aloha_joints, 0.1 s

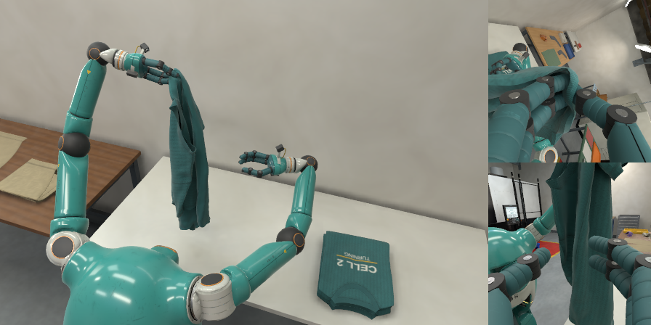R joints 80 46 -21 50 158 -106 28, 485 -171 502, -46 88 11, 89 46 2, 40, tips 0 -29 146, 12 28 147, -12 28 147. L joints 133 51 -42 43 -47 83 -53, 439 53 822, 16 -96 -21, -47 -27 84, 0, tips 0 4 147, 12 -6 147, -12 -6 148. Torso joints 479. Base. Camera -549 -499 1319, 76 24 -60, 32 -95 2
[2.319, 0.895, -0.741, 0.745, -0.814, 1.443, -0.931, 0.00, 0.000, 0.004, 0.147, 0.012, -0.006, 0.147, -0.012, -0.006, 0.148, 1.388, 0.810, -0.370, 0.881, 2.753, -1.843, 0.496, 0.32, 0.000, -0.029, 0.146, 0.012, 0.028, 0.147, -0.012, 0.028, 0.147, 0.479, 0.000, 0.000, 0.000]

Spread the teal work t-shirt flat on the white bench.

[2.319, 0.895, -0.740, 0.745, -0.814, 1.443, -0.932, 0.00, 0.000, -0.014, 0.137, 0.012, 0.007, 0.141, -0.012, 0.010, 0.141, 1.388, 0.810, -0.370, 0.881, 2.753, -1.843, 0.496, 0.32, 0.000, -0.029, 0.145, 0.012, 0.028, 0.147, -0.012, 0.029, 0.147, 0.479, 0.000, 0.000, 0.000]
